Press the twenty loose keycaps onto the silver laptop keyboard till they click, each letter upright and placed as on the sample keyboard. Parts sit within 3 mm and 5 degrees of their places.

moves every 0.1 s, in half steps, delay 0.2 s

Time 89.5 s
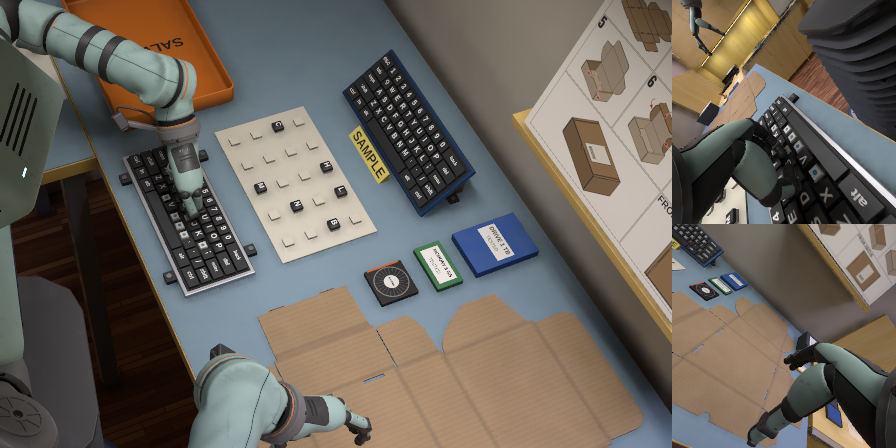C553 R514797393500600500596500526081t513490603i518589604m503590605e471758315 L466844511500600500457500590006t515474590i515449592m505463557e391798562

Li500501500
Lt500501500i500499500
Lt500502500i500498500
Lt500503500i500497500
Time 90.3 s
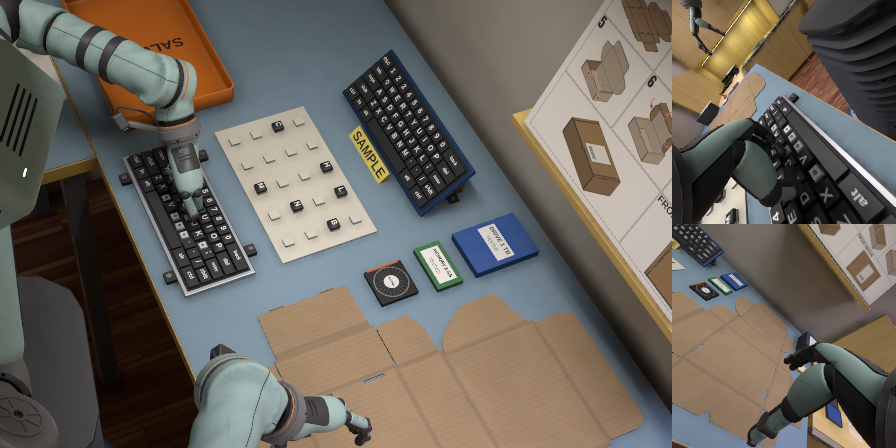C553 R515797393500600500596500526081t513490603i518589604m503590605e471758315 L466844511500600500457500590010t515477589i515446592m505463557e391798562

L502484502
L513472506
L545470520t500499500i499498500m500500502
L575476534t501498500m500500503
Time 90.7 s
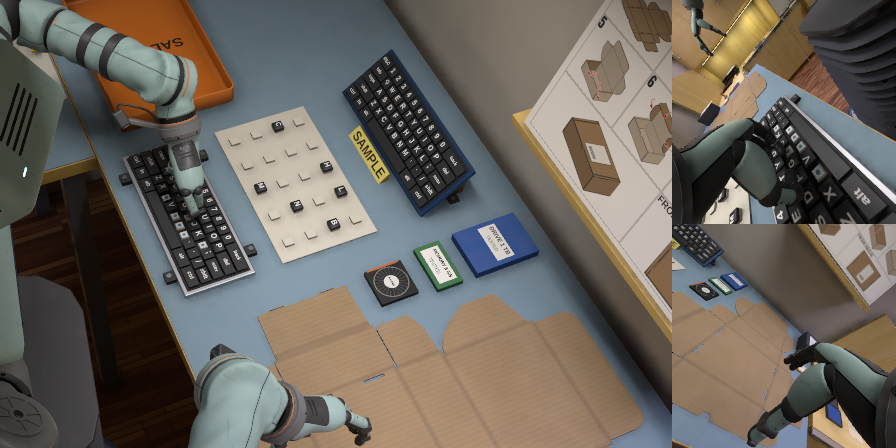C553 R514797393500600500596500526081t513490603i518589604m503590605e471758315 L467842512500600500457500590013t514480590i515446592m505463557e392797562

L589486538m500500504
L591494539
L589496538t500499500m500500502
L586496540
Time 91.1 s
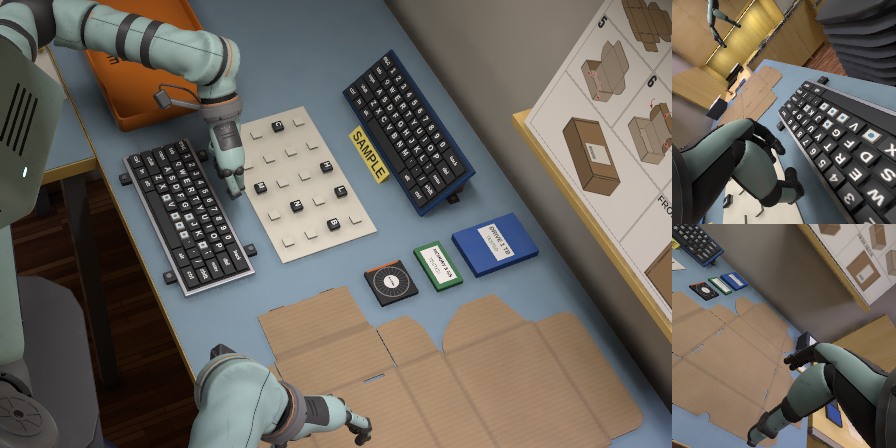C553 R515797393500600500596500526081t513490603i518589604m503590605e471758315 L483838519500600500457500590012t514478590i514444592m505463561e404798562

L588498540
L589500538
L589504538
L583508537
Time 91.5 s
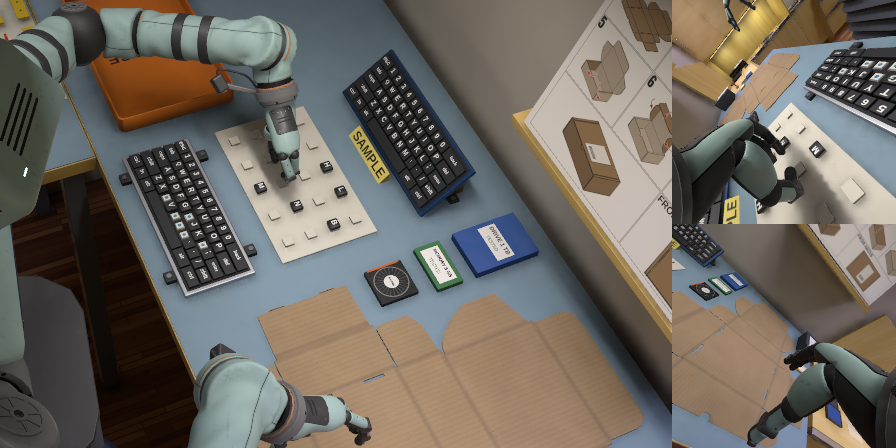C553 R514797393500600500596500526081t513490603i518589604m503590605e471758315 L504838528500600499457501590012t514478590i514444592m505463562e422800557

L557516524
L530522514
L511522506
L500516502
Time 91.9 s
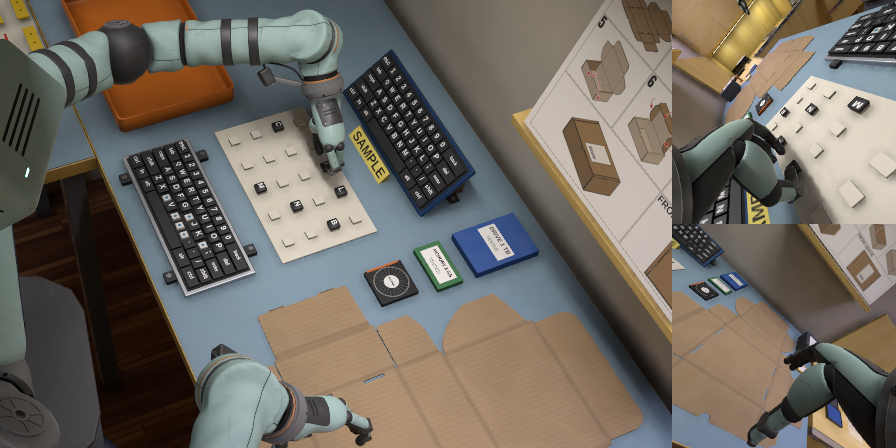C553 R515797393499600500596501526081t513490603i518589604m503590605e471758315 L519842535500600499457501590012t514478590i514444592m505463562e439800549

L498506500
L498500500
hold
hold
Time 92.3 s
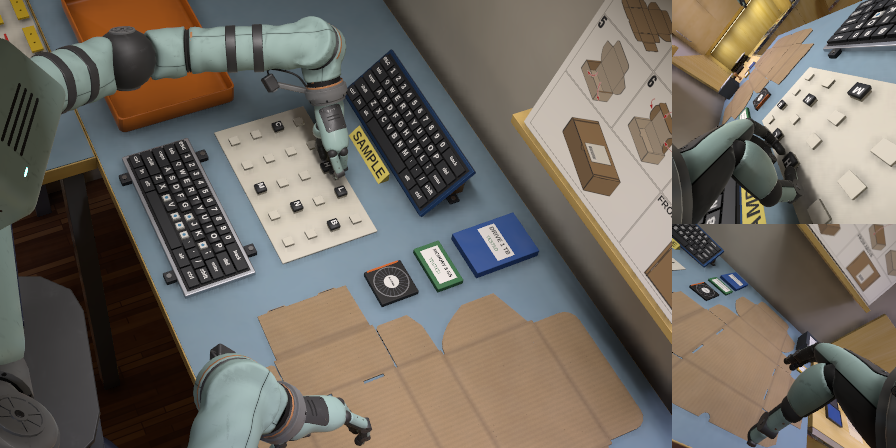C553 R514797393500600500596500526081t513490603i518589604m503590605e471758315 L520845535500600500457500590012t514478590i514444592m505463562e441801547

Lt500497500i500504499
Lt500495500i501506500
hold
Li500505500
Lt500502500i500501499
Lt500501499i500502498m500500499
